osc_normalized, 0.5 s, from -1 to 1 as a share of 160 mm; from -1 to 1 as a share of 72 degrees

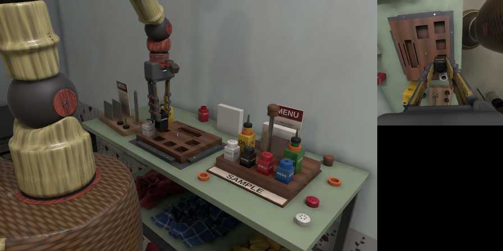R 460 43 130, -1 -1 -100, -96 26 1, 34. Base. Camera -282 -547 460, 78 50 -37, 54 -84 1

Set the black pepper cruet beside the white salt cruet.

[-0.033, 0.054, -0.119, 0.001, -0.001, 0.033, 0.54, 0.000, 0.000, 0.000]
